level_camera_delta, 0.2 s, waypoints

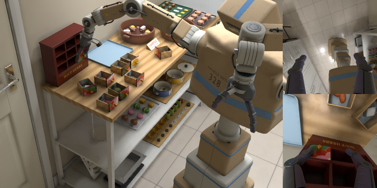R -289 1038 1625, -27 96 10, -35 0 -94, 88, tips 0 -52 146, 0 52 147. L 320 739 828, 0 100 0, -68 0 73, 126, tips 0 75 146, 0 -74 147. Base. Camera 1158, 2 62 78, 100 -4 0

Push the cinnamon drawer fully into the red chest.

R510500494500500500491t500506500i500496500 L499500500 B500500500
